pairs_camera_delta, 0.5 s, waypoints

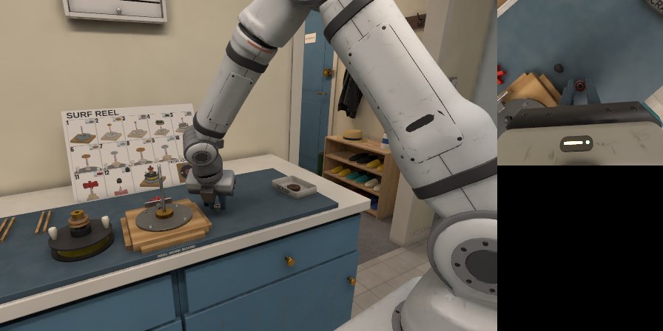R -83 104 771, 8 66 74, 99 4 -15, 21. Camera 381, -1 -95 -31

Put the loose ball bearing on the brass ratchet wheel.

position x=-35 y=-86 z=-48 rotation rx=+0.0 ry=+0.1 rz=+0.0 grip=-21
